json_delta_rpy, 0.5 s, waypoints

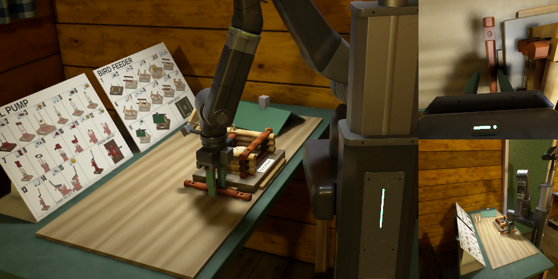R 12 365 38, 0 0 -100, 90 -44 0, 40. Base. Camera -1163 256 669, 92 10 -39, 8 -100 -6

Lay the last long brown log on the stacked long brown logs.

{"arm": {"position": {"x": -16.4, "y": 8.1, "z": -0.5}}, "base": {"forward": -0.1, "left": 0.0, "turn_left": 0.0}}
